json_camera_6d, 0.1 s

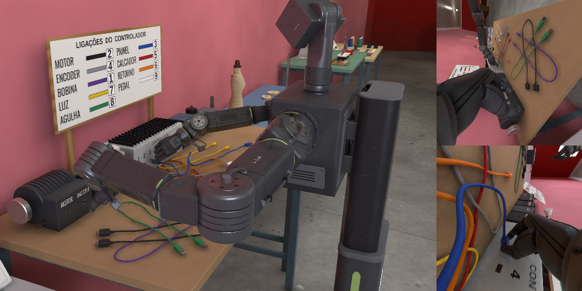R -222 54 1667, -73 53 43, -32 28 -90, 3, tips 13 28 104, 14 50 105, 5 38 52, -9 36 47, -18 35 43. L -272 135 1067, -52 67 52, -47 28 -84, 17, tips 13 -18 105, 13 -60 106, 6 -36 62, -8 -33 56, -18 -33 50. Base. Camera 652, 2 -94 -33
{"right": {"position": [-0.222, 0.054, 1.667], "rotation": [0.597, 0.802, 0.034, -0.324, 0.279, -0.904], "gripper": 0.003, "thumb": [0.013, 0.028, 0.104], "index": [0.014, 0.050, 0.105], "middle": [0.005, 0.038, 0.052], "ring": [-0.009, 0.036, 0.047], "little": [-0.018, 0.035, 0.043]}, "left": {"position": [-0.272, 0.135, 1.067], "rotation": [0.707, 0.685, -0.174, -0.475, 0.278, -0.835], "gripper": 0.017, "thumb": [0.013, -0.018, 0.105], "index": [0.013, -0.060, 0.106], "middle": [0.006, -0.036, 0.062], "ring": [-0.008, -0.033, 0.056], "little": [-0.018, -0.033, 0.050]}, "base": [0.000, 0.000, 0.000]}

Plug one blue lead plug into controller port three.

{"right": {"position": [-0.224, 0.053, 1.665], "rotation": [0.599, 0.800, 0.034, -0.322, 0.280, -0.904], "gripper": 0.000, "thumb": [0.015, 0.048, 0.096], "index": [0.017, 0.029, 0.096], "middle": [0.005, 0.038, 0.052], "ring": [-0.009, 0.036, 0.046], "little": [-0.018, 0.035, 0.042]}, "left": {"position": [-0.272, 0.135, 1.067], "rotation": [0.707, 0.685, -0.174, -0.475, 0.277, -0.835], "gripper": 0.018, "thumb": [0.013, -0.018, 0.105], "index": [0.013, -0.060, 0.106], "middle": [0.006, -0.037, 0.061], "ring": [-0.008, -0.033, 0.056], "little": [-0.018, -0.033, 0.050]}, "base": [0.000, 0.000, 0.000]}
